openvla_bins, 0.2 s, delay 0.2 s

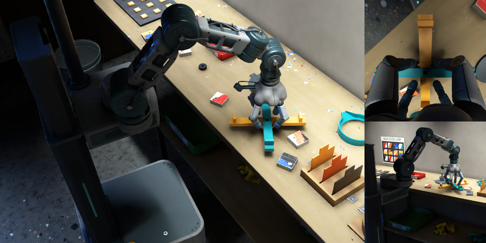R 280 -14 1500, 8 70 71, 75 -52 41, 65, tips 0 -42 157, 42 0 158, 0 42 158, -41 0 158. Base. Camera 1961, -9 -70 -71

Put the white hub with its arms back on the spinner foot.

128 130 131 128 128 128 103 128 128 128 128 128 128 128 128 128 128 128 128 128 128 128
